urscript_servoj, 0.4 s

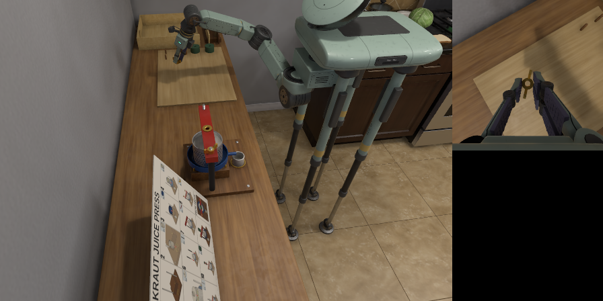R joints 79 107 -68 87 -90 94 42, 735 -328 167, 35 -21 -91, -52 -86 0, 20. Torso joints 611. Base. Camera 709 1066 907, -11 -69 -71, -99 15 1
servoj([1.3860, 1.8727, -1.1910, 1.5269, -1.5629, 1.6396, 0.7352])
rq_move(212)
set_torso([0.611])
set_base([0.000, 0.000, 0.0000])

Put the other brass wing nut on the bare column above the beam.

servoj([1.3779, 1.9185, -1.0919, 1.6976, -1.4445, 1.6875, 0.7891])
rq_move(233)
set_base([0.000, 0.000, 0.0002])
